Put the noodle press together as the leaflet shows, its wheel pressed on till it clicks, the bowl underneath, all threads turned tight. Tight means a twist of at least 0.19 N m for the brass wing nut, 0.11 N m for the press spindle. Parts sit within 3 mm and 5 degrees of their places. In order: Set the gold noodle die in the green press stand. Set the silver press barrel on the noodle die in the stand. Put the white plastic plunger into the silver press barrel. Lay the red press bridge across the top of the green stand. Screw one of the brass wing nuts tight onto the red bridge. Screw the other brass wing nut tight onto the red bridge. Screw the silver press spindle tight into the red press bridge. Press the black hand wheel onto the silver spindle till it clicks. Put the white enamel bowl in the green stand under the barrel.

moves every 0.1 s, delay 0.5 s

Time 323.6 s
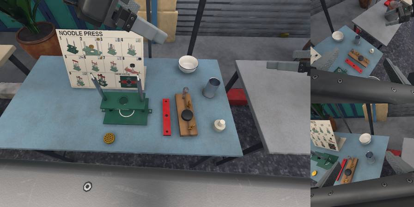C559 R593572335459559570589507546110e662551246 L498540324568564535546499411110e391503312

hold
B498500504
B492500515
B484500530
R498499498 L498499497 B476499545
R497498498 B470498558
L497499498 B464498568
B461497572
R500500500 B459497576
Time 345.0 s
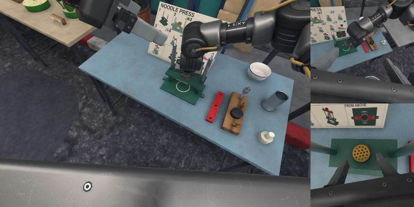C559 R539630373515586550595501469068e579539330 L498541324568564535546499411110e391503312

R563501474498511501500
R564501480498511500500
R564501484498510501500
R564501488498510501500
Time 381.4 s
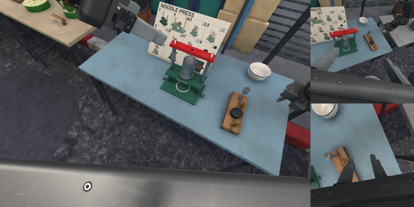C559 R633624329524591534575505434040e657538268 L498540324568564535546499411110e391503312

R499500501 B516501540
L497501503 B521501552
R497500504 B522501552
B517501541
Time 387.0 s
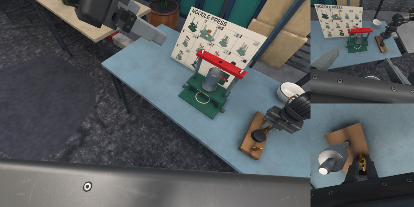C559 R630657315500600500575500434018e655552273 L498540324568564535546499411110e391503312

R454460507499492500500
R454461510499492500500
R453461513500491500500e474466536
R454462517500491500500e468461537
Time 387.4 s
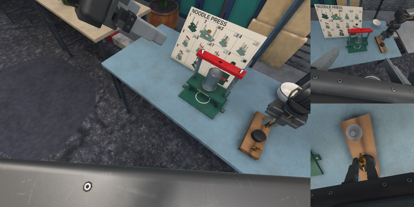C559 R621644315500600501580500439018e655547273 L498540324568564535546499411110e391503312

R455463519500491500500e466461534
R455464523499491501500e462460532
R456465525499491501500e460462529
R458467529500491500500
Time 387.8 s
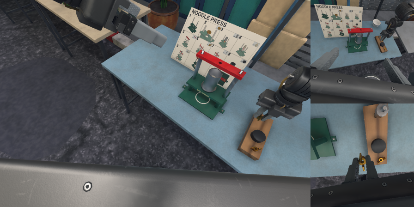C559 R604629317500600500585500448018e649539284 L498541324568564535546499411110e391504312

R459468532500491500500
R461470537500491500500
R463472540500491500500
R464475544501491500500
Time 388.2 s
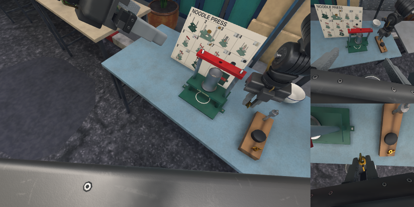C559 R587614324500600500591500459018e636523297 L498540324568564535547499412110e391503312

R467478547501492500500e455486519
R471481550501493501500e453489519
R475484552500493500500
R479488553500494500500
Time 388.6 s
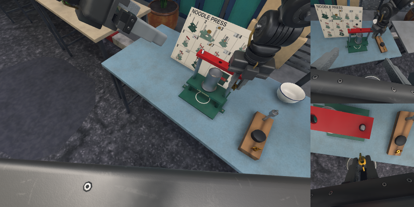C559 R571602336501600499595499470018e621513307 L498541324568564535547499411110e391503312

R483493552501495500500
R489499544
R494503533
R499509519
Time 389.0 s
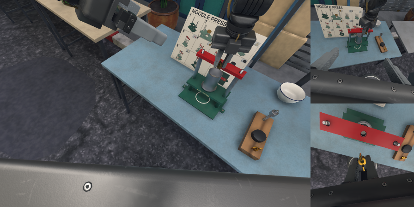C559 R558593353500600500598500480018e603507315 L498540324568564535547499412110e391503312

R500513508
R501511502
hold
hold
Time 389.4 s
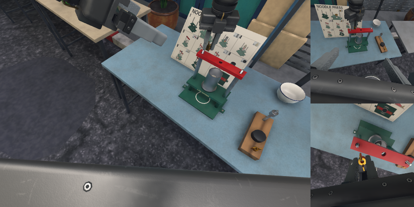C559 R550590373500600500599500487018e582509322 L498541324568564535547499412110e391503312

R500500499
hold
hold
R501501500
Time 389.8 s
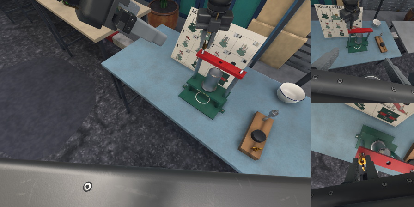C559 R550594377500600500599500487018e580512323 L498541324568564535547499411110e391503312

R502503500
R502505500499501500500
R501506499
R500506499
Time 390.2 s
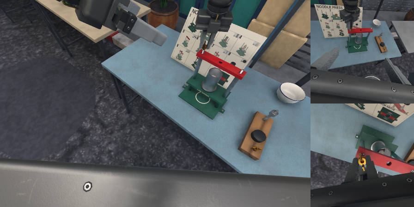C559 R550594377500600500599500487018e581512323 L498541324568564535546499411110e391504312

R500506500
R500506500
R500507499
R500506499
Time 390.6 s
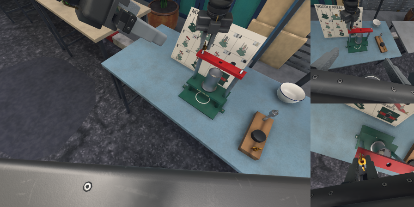C559 R550596377500600499599500486018e581513324 L498541324568564535547499411110e391504312

R500505499
hold
hold
hold
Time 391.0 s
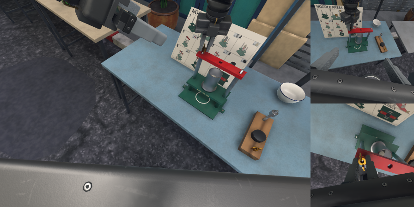C559 R550598377500600500599500486018e581514324 L498541324568564535546499411110e391504312

R500502499500523500500
R500502499500546500500e502505501
R500502499500562500500e501503501
R500502499500564500500e500500500
R501502499500565500500e500501501
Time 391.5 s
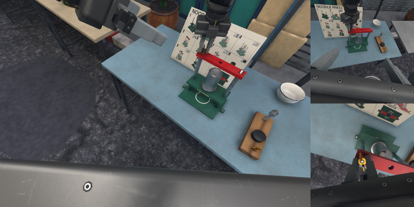C559 R550599377500600500599500486018e581515325 L498541324568564535546499411110e391504312

R501501499500565500500e500501501
R501501499500564500500e500501501
R501501499500561500526e500501501
R501501499500542500500
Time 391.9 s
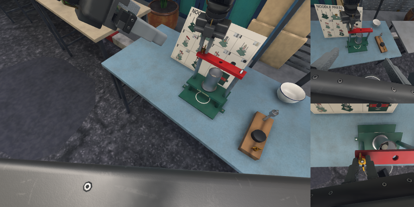C559 R550599377500600500582500443018e582515325 L498540324568564535547499411110e391503312

hold
R500501499500504500500
hold
hold
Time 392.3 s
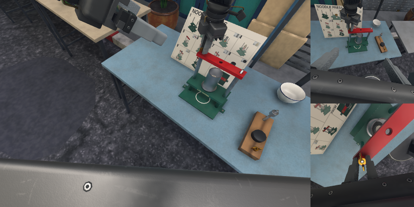C559 R550599377500600500513500401018e582516325 L498540324568564535547499411110e391503312

R500499501
R502499504
R501498508
R494499509500495500500
